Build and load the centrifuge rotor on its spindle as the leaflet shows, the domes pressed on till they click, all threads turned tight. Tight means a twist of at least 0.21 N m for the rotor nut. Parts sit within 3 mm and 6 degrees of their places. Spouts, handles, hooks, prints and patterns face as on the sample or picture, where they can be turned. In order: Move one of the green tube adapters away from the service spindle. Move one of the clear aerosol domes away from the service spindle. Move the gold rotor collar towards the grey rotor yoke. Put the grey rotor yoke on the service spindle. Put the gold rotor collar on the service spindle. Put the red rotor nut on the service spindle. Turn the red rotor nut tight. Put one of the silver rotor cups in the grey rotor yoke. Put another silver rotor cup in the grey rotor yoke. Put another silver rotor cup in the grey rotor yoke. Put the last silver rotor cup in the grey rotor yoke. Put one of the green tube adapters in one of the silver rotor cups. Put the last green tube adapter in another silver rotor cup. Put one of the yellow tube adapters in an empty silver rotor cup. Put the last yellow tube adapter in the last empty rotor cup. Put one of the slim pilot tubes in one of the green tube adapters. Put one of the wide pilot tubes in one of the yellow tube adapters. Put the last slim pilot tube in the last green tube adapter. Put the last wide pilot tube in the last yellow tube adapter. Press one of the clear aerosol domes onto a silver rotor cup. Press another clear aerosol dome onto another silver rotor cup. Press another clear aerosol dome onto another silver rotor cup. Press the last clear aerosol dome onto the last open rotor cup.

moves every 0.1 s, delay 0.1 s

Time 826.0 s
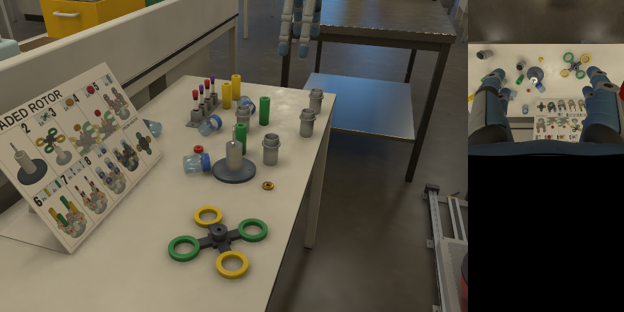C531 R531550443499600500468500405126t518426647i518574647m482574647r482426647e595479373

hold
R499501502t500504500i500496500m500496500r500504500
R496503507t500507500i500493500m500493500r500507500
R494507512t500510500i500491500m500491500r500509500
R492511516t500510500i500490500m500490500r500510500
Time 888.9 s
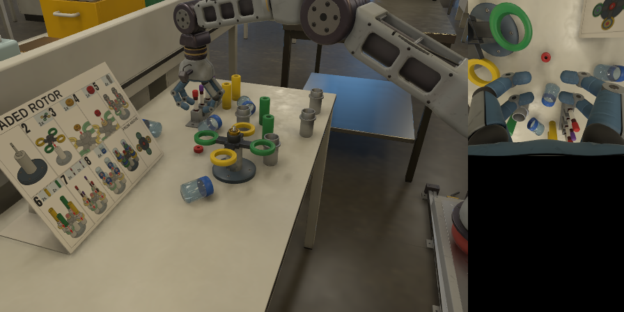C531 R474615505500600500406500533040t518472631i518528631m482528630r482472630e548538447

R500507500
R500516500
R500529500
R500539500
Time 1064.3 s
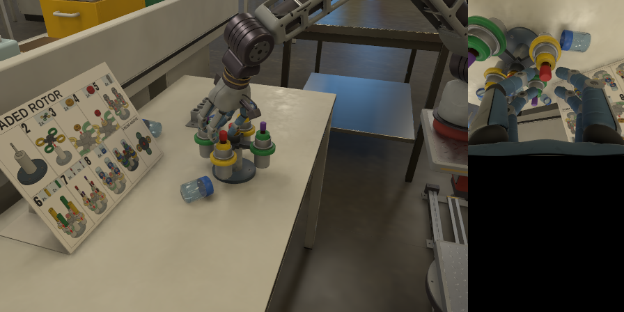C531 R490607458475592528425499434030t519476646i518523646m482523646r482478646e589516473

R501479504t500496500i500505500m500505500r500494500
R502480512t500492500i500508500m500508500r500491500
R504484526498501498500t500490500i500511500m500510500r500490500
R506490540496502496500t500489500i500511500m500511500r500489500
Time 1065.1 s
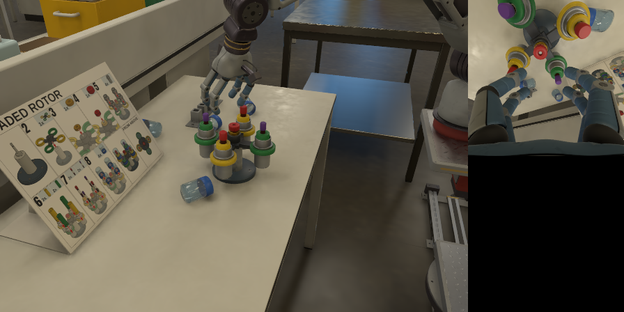C531 R494598483484597519421499439061t519462646i518538647m482538646r482462646e592507490

R507507553488507491500r500499500
R507508553488507491500
R507510553487506491500
R507511553487507491500
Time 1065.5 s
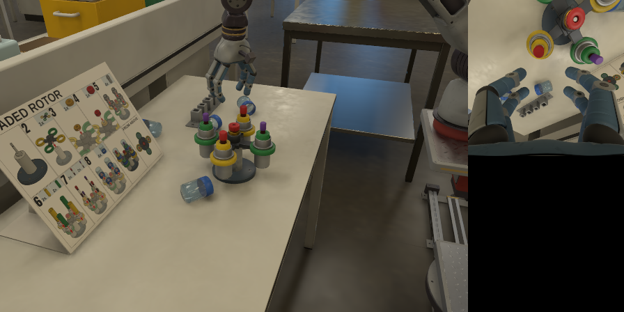C531 R498601506498600501415499447061t519461646i518539647m482539646r482461646e589510506

R507511552487507492500
R507512552487506493500
R507513552487506493500
R507515552487507493500
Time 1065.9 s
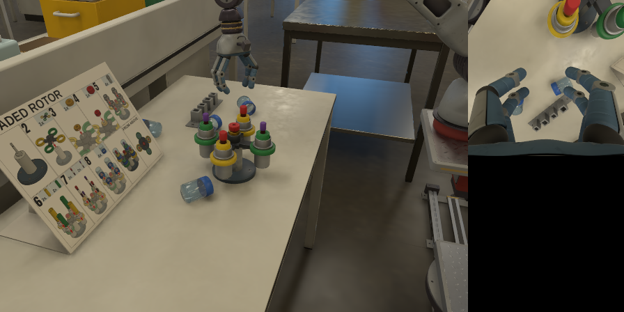C531 R502606528508598481410499456061t519461646i518539647m482539646r482461646e584518523

R507516552486507493500
R507517552486507494500
R507519551487506494500
R508519550488506495500
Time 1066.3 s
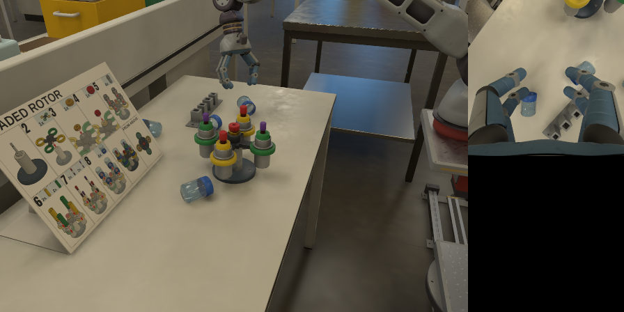C531 R506613550514590460406499466061t519461646i518539647m482539646r482461646e580533542

R507522547490505496500
R507524543493503498500
R505525533496502499500
R503520520498501499500
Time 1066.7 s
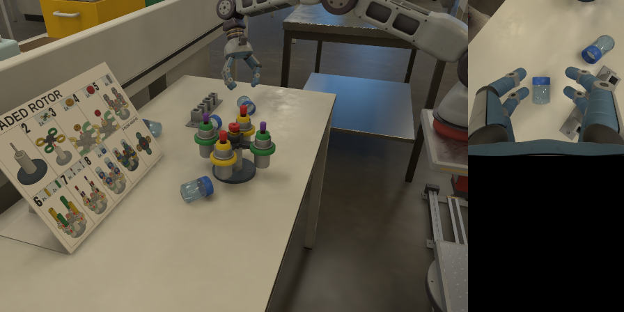C531 R509623569515583447404500472061t519461646i518539647m482539646r482461646e579552556

R501514509
R500506502500500500500
hold
hold
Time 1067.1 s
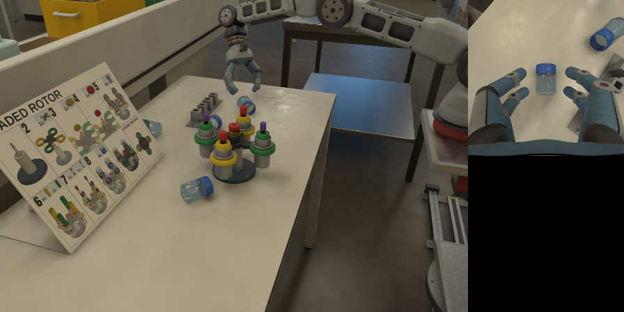C531 R510627573515583446404500472061t519461646i518539647m482539646r482461646e579557558

hold
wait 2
R500509500
R500519501
R501526501500501500500
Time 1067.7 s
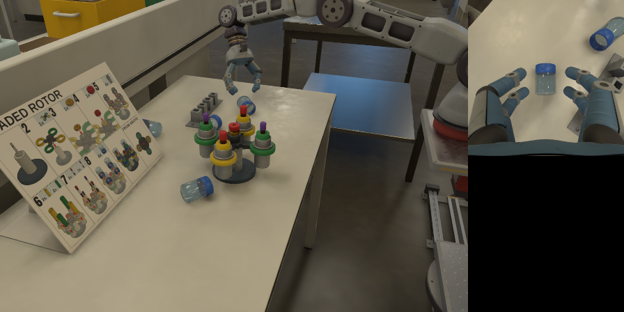C531 R510630573515583446404500472061t519461646i518539647m482539646r482461646e578559558

R501525501t500502500i500498500m500498500r500502500
R500521500501500500500t500505500i500495500m500495500r500505500
R499515500501500500500
R500506500t500505500i500495500m500495500r500505500
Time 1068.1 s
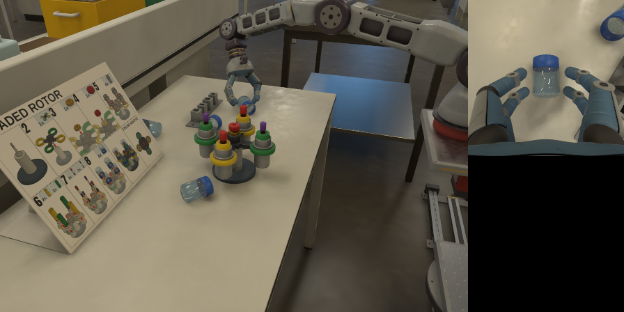C531 R510640573515583446404500473056t519465646i518536647m482536646r482464646e578563558

Rt500505500i500495500m500495500r500505500
Rt500505500i500495500m500495500r500505500
Rt500505500i500495500m500495500r500505500
Rt500504500i500495500m500495500r500505500
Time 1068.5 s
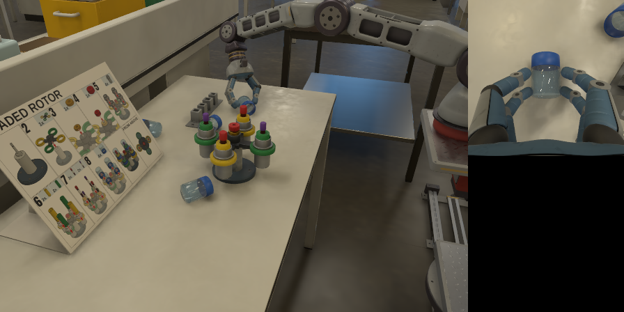C531 R510641573515583447404500473044t519470646i518531647m482531646r482469647e578563559

Rt500502499i500496499r500504499
Rt500509498i500486497m500487497r500513497
Rt500515496i500477493m500478493r500522493
Rt500517495i500475492m500475492r500525492
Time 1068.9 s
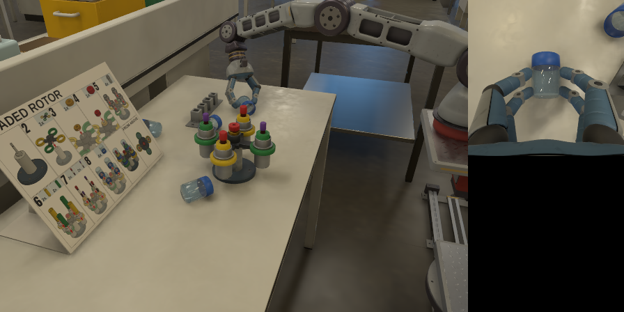C531 R510641573515583447404500473040t519472646i518529647m482529646r482471646e578563559

hold
R499499500
R500490500501500500500
R500479500503499501500
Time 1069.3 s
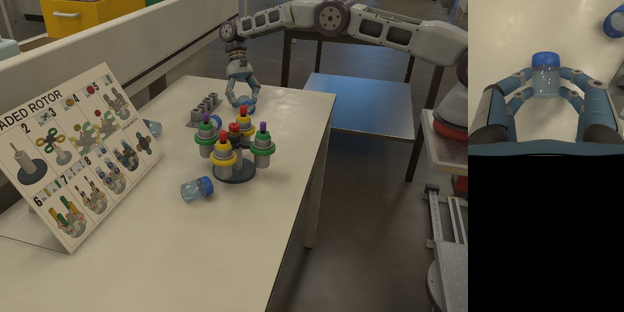C531 R510639573515583447404500473039t519473646i518528646m482528646r482472646e578562558

R500468498511495504500
R500465496520492507500
R501465495525489510500
R502471495526489511500
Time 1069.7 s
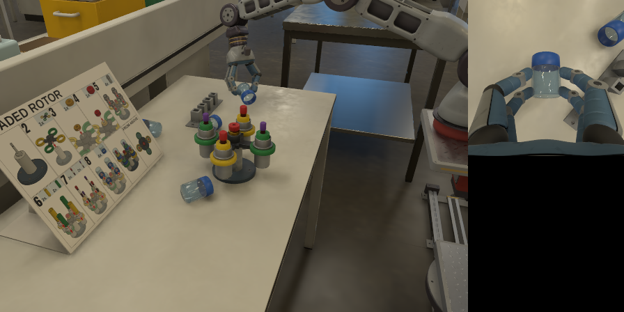C531 R510627573512593466406500465039t519473646i518528646m482528646r482472646e580544552

R502473494525489512500
R502473494525489513500
R502474494525488514500
R503474494524489515500
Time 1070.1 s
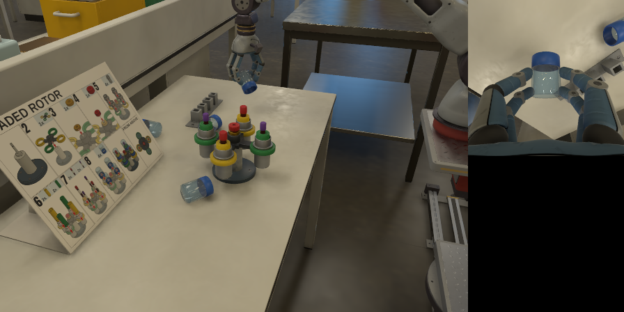C531 R510614571494599509415500447039t519473646i518528646m482528646r482472646e593511533

R503476494523489516500
R503476494522489517500
R502480493518491515500
R502484494514493513500
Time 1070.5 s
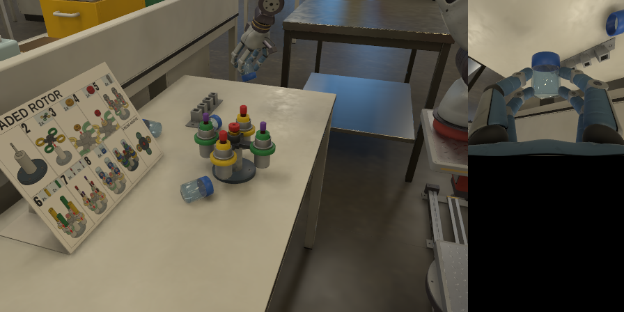C531 R511604569468587537424500435039t519473646i518528646m482528646r482472646e606497522

R502487496512494511500
R502487496511494510500
R501488496510494510500
R501487496509495510500
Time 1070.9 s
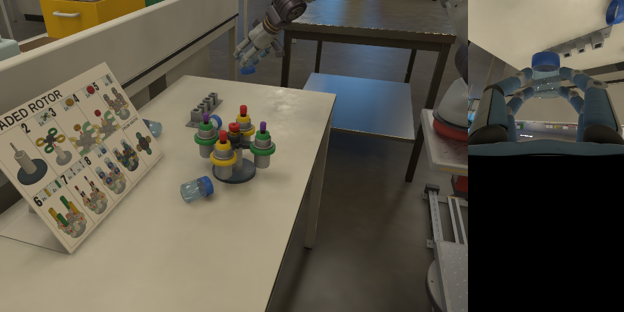C531 R511598567452574546431500428039t519473646i518528646m482528646r482472646e612492518

R501487496508495510500
R501487495508495509500
R501485492507496508500
R501485490505496507500
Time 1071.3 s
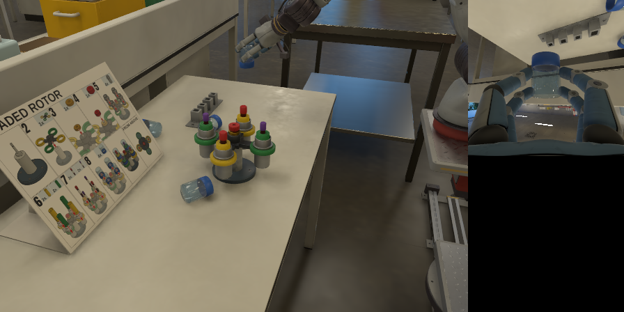C531 R512592565440562550436500423039t519473646i518528646m482528646r482472646e617489516

R501489493503498504500
hold
hold
hold
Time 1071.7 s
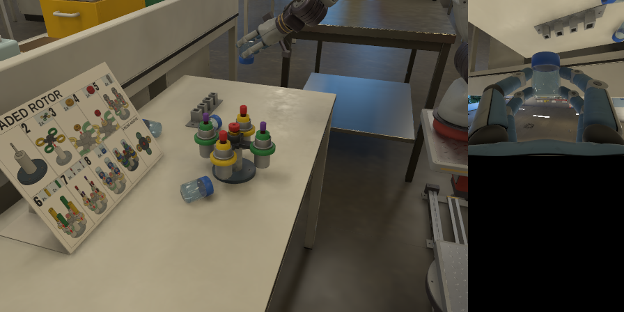C531 R512589563437559551437500422039t519473646i518528646m482528646r482472646e619488515

B500501500
B500505500
B501514500
B501525500
B501536501
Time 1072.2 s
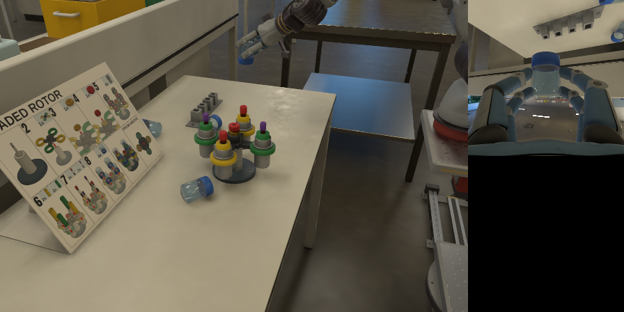C531 R510589560437559551437500422039t519473646i518528646m482528646r482472646e617488510

B501545501
B501553500
B502559500
B502564501
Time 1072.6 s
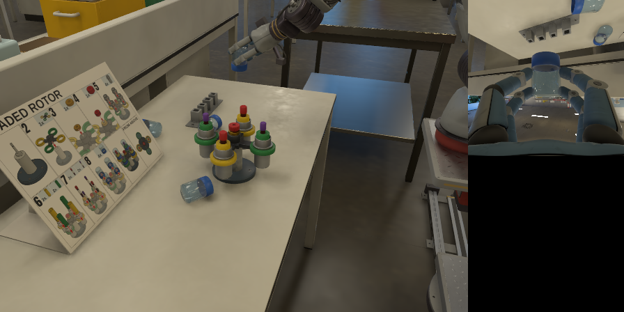C531 R503589540437559551437500422039t519473646i518528646m482528646r482472646e609488488

B502566501
B502567501
B502565500
B502563500
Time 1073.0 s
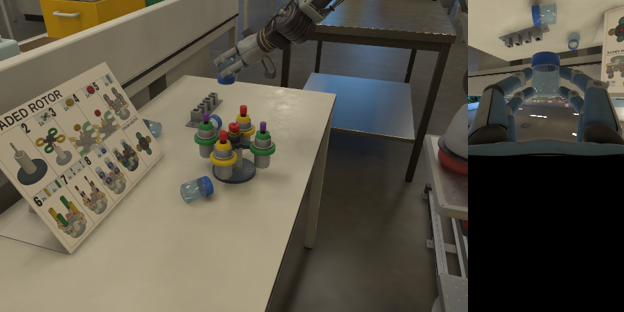C531 R493589512437559551437500422039t519473646i518528646m482528646r482472646e599488461

B502558500
B502552501
B501544501
B501535501
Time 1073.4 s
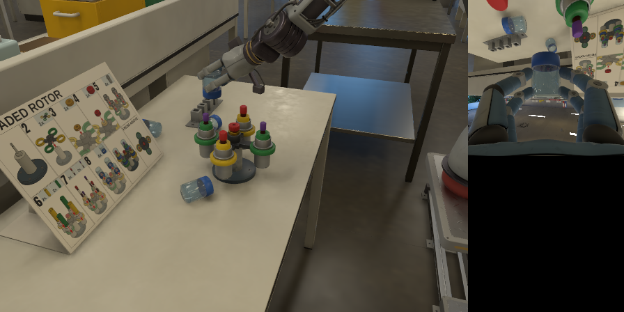C531 R484589489437559551437500422039t519473646i518528646m482528646r482472646e591488439

B501525500
B500514500
hold
hold
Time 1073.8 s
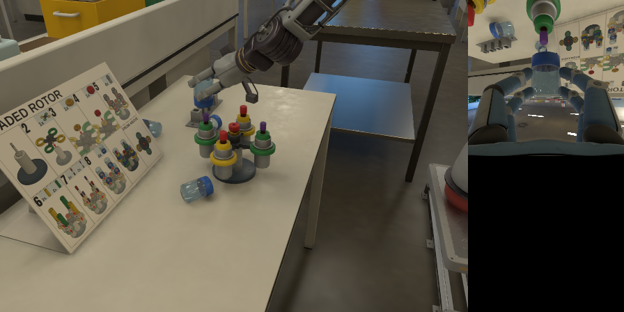C531 R481589480437559551437500422039t519473646i518528646m482528646r482472646e588488432

hold
R500500500
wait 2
R500503500
R500507500
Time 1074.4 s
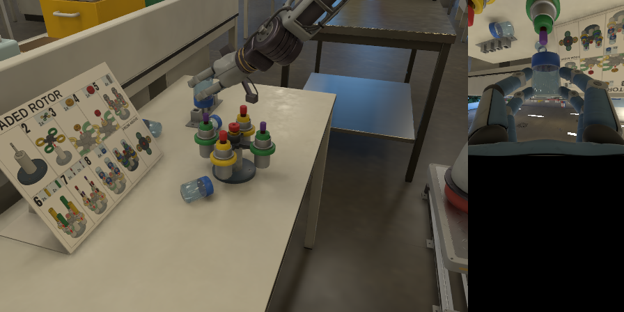C531 R481589480437559551438500422039t519473646i518528646m482528646r482472646e588488432

R500517500
R500524500
R500523500
R501516500
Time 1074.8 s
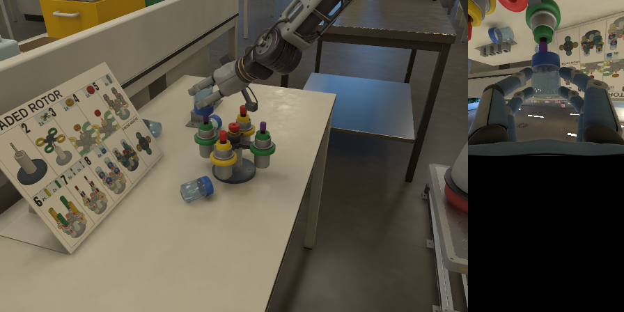C531 R481596480437559551437500422039t519473646i518528646m482528646r482472646e584490433

R500508500
hold
hold
hold
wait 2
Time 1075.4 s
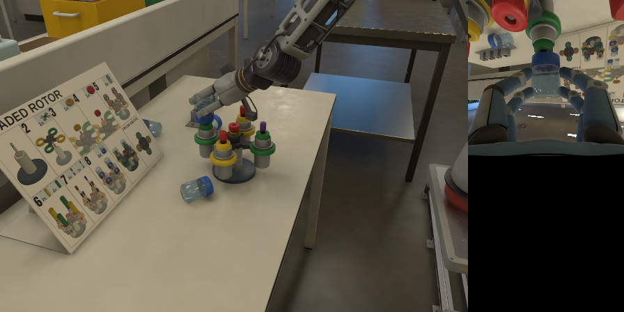C531 R481600480437559551437500422039t519473646i518528646m482528646r482472646e581492434

hold
R502503500
R503507501
R502511501
R501513500
R501513500
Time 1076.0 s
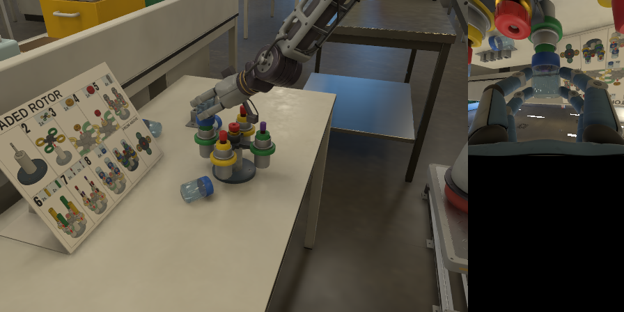C531 R482603480437559551437500422039t519473646i518528646m482528646r482472646e579493435

R500512500
R500507500
hold
hold
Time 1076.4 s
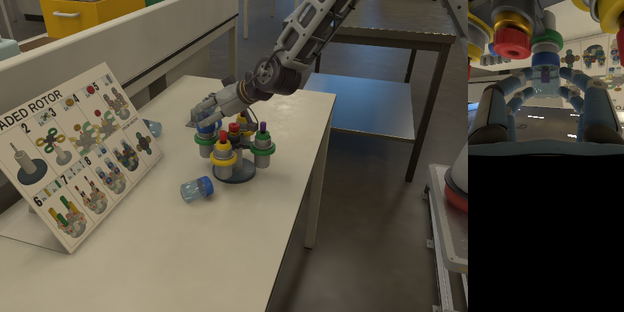C531 R482608480437559551437500422039t519473646i518528646m482528646r482472646e577495435

hold
R500505500
R500511500
R500513500
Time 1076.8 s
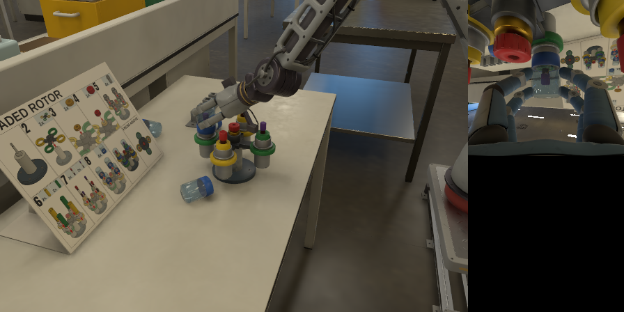C531 R482610480437559551437500422039t519473646i518528646m482528646r482472646e575496435

R500512500
R500515500
R500518500
R501517499
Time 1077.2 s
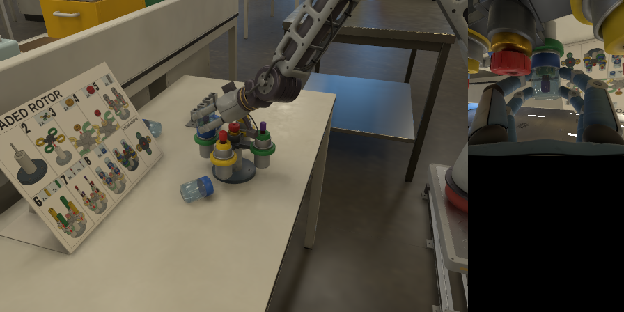C531 R482611480436557552437500422039t518472646i518528646m482528646r482472646e573497436

hold
hold
R501512500
R501508500t500513497i500482495m500482495r500519495
R500505500t500504499i500494499m500494499r500507499
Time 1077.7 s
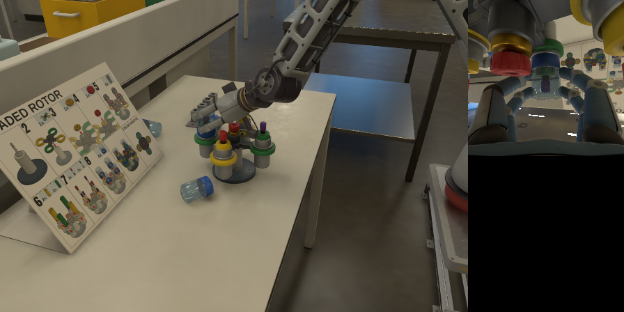C531 R482611480436558551437500422039t518472646i518528646m482528646r482472646e574497436

R500502500t500499500i500500501m500500501r500500501
Ri500501500m500501500r500499500
Rt500499500
R500502500i500500499m500500499r500500499
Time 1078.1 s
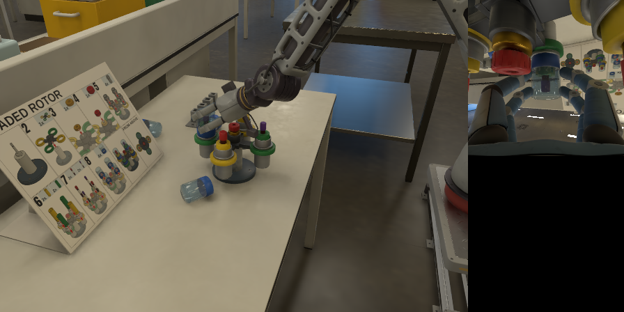C531 R482612480437559551437500422043t518470646i518530646m482530647r482469647e574497436

Rt500497500i500502500m500502500r500498500
Rt500493500i500507500m500507500r500493500
Rt500491500i500509500m500509500r500491500
Rt500494500i500507500m500507500r500494500
R500499500m500503500
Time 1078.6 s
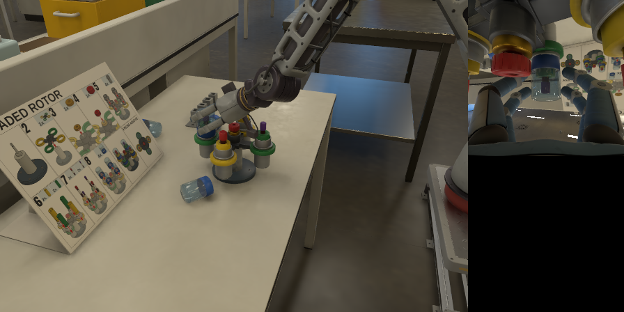C531 R482612480437559551437500422058t518462646i518537646m482537646r482463646e574497436

R500492500
R500483500
R500474500
R500468500
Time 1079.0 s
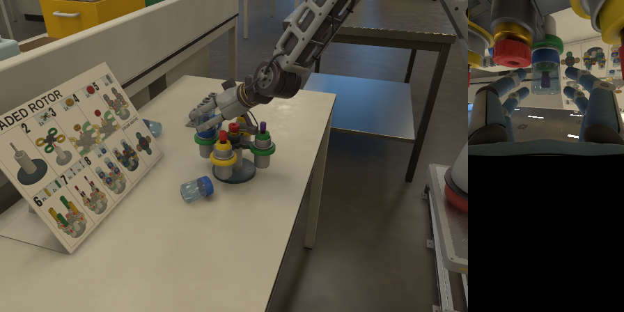C531 R482607480437559551437500422061t518461646i518539646m482539646r482461646e579494435

R500466505503500499500
R499467513507500497500
R498474521514500494500
R497483526521499490500
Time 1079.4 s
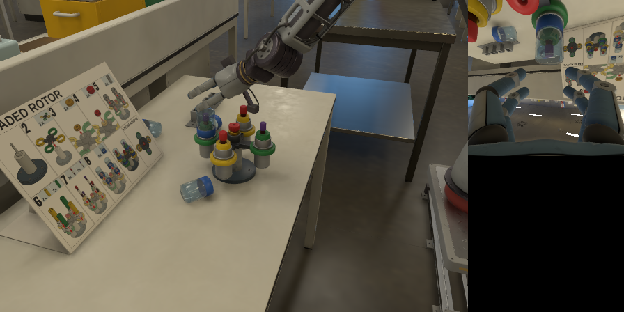C531 R482592484438557555438508422061t518461646i518539646m482539646r482461646e585489434

R497492527524500486500
R497496526524501483500
R496500524522502480500
R496503523519503478500
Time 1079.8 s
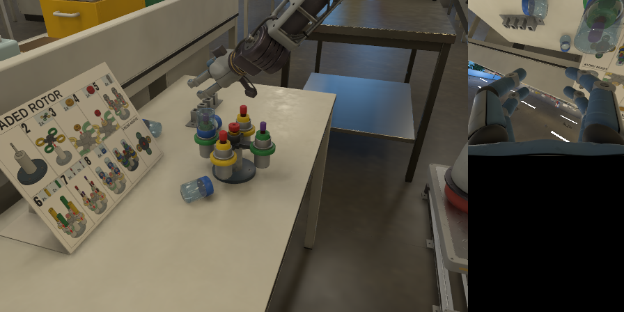C531 R481589496450548572445547431061t518461646i518539646m482539646r482461646e578494435

R497504523516504476500
R497506523513504474500
R496508522510503473500
R496510521507502472500
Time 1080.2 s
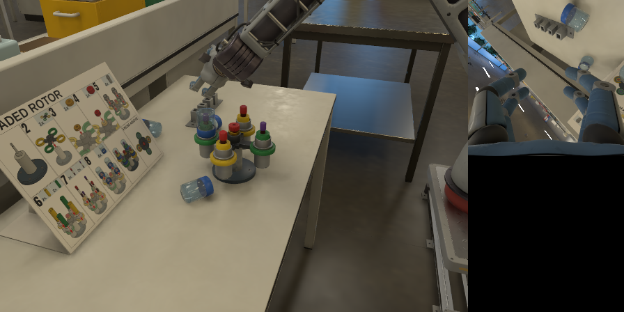C531 R481591507472546584465577447061t518461646i518539646m482539646r482461646e568502437

R497511521504502471500
R497512520501501471500
R497514519497500471500
R497515517494499471500
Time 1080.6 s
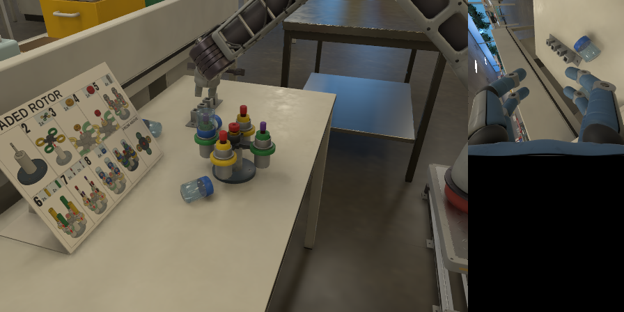C531 R480596516494550586500586449061t518461646i518539646m482539646r482461646e558513442

R497516515492497472500
R497516514490496473500
R498516513488494474500
R498517512486493476500
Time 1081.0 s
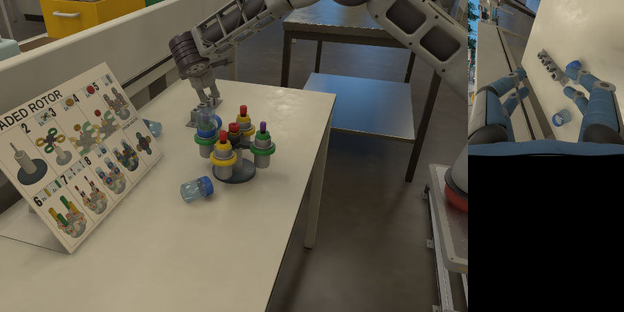C531 R479603522513561578536571439061t518461646i518539646m482539646r482461646e551524448

R499517511484492477500
R498519509482490478500
R499519508481489480500
R499520508481488482500
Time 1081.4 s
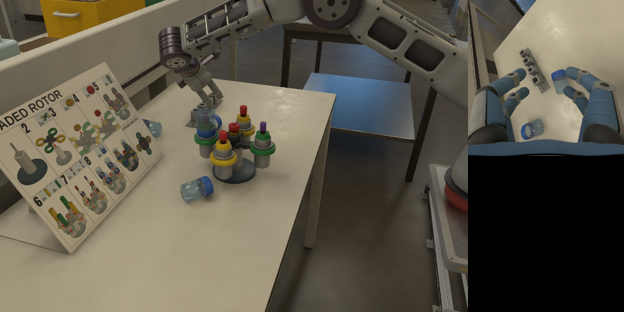C531 R479611526526572564563537432061t518461646i518539646m482539646r482461646e546537455

R499524507481487485500
R499530506481486487500
R499528504486490491500
R500521503493495496500
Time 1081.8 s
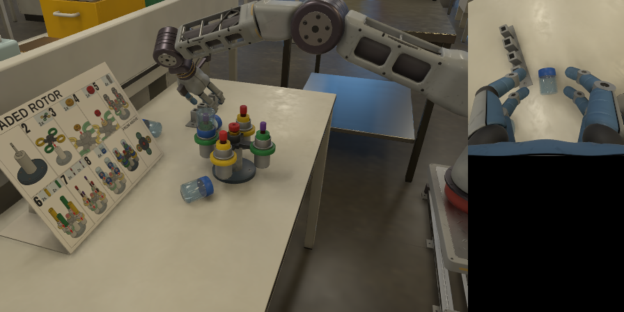C531 R479623528532582547580503440061t518461646i518539646m482539646r482461646e543552462

R500511501498498499500
R500504500
hold
hold
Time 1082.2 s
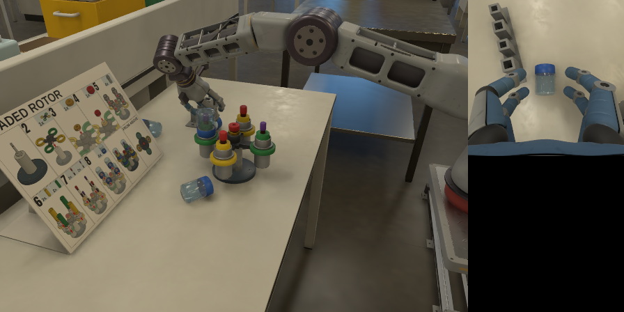C531 R479627529532583545582500442061t518461646i518539646m482539646r482461646e543553463

hold
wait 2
R500509500
R499519500
R499527500
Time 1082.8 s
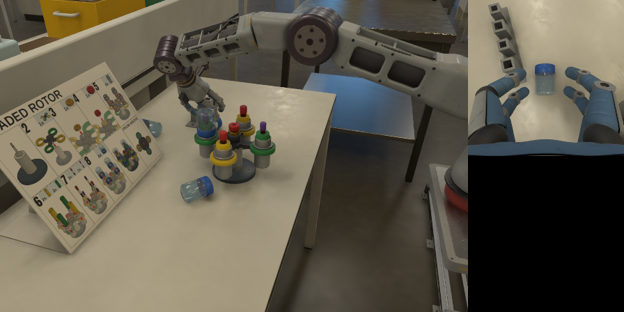C531 R479630528532583545582500442061t518461646i518539646m482539646r482461646e542555463

R499527500500499501500t500502500i500498500m500498500r500502500
R499523500t500505500i500495500m500495500r500505500
R499515500
R499507500499500500500t500504500i500495500m500495500r500505500
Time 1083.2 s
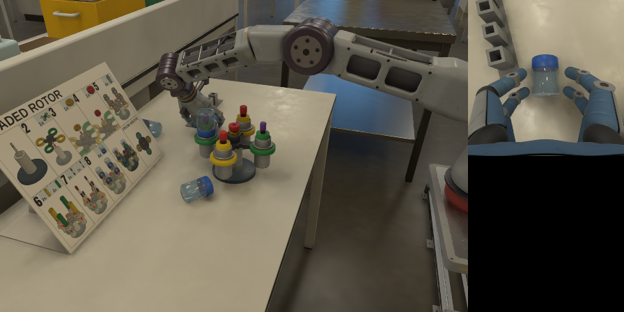C531 R478640529531583546582500443055t518464646i518536646m482536646r482464647e541560463

R500502500t500504500i500496500m500495500r500505500
Rt500504500i500496500m500495500r500505500
Rt500504500i500496500m500495500r500505500
Rt500504500i500496500m500495500r500505500
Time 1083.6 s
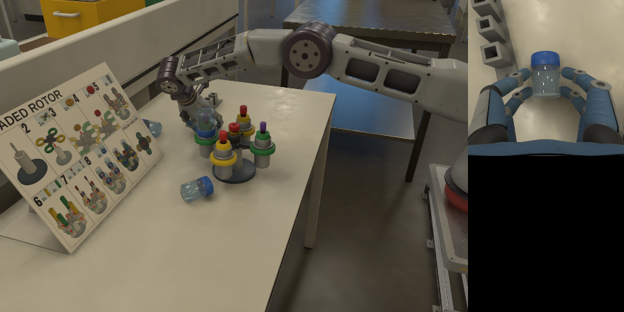C531 R478641528531584545582500443046t518469646i518531646m482531646r482470647e541561463

Rt500501500i500500501m500501500r500501500
Rt500505499i500491498m500491498r500509498
Rt500512497i500481495m500481495r500519495
Rt500517495i500474491m500473491r500526491
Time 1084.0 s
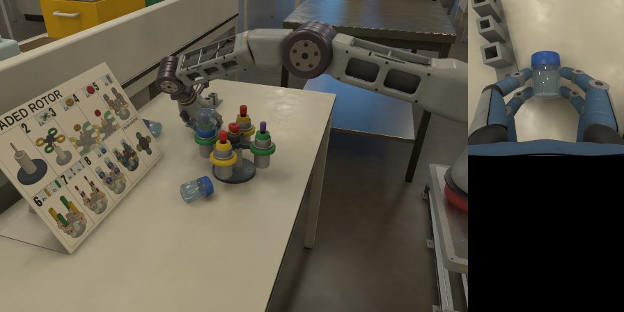C531 R478641529531584545582500443042t518471646i518529646m482529646r482472647e541561463

Ri500476492m500475492
R500498500
R500489500r500524492
R500477499502501501500
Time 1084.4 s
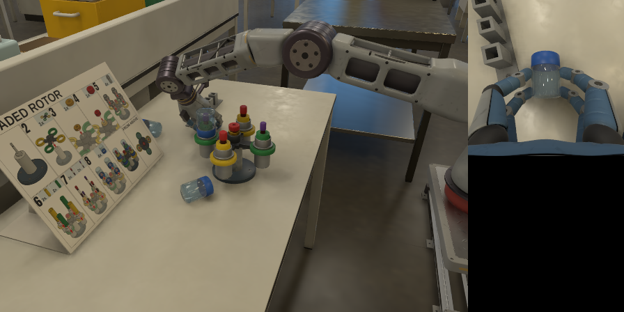C531 R478639529532584545582500443041t518472646i518528646m482527646r482473646e541560463

R501463497507504504500
R501453494512508507500
R502453491517511511500
R502461489521512514500
